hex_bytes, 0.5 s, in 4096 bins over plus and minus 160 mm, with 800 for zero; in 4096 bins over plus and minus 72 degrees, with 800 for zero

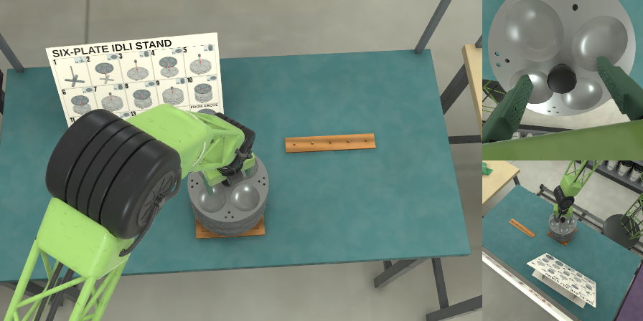R -18 1298 444, 0 100 0, 89 0 46, 90. Base. Camera 1497, 1 93 36, 100 -1 0

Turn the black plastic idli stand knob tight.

70C79548280080080000E800800800
